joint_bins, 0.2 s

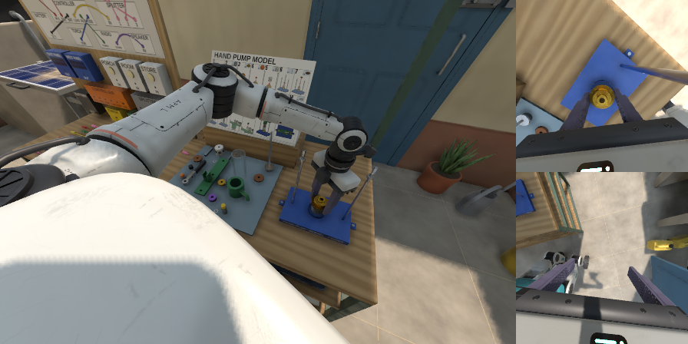R joints 145 74 -111 109 -64 115 -142, 337 -381 367, 0 0 -100, 0 -100 0, 128. L joints 91 30 -106 85 92 -75 33, 510 153 70, 0 0 -100, -38 -93 0, 58. Torso joints 364. Base. Head 45 46. Camera 128 57 555, 50 49 -71, 70 -71 0

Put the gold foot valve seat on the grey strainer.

128 128 128 128 128 128 128 255 126 127 127 127 126 130 128 95 128 128 128 128 128 128
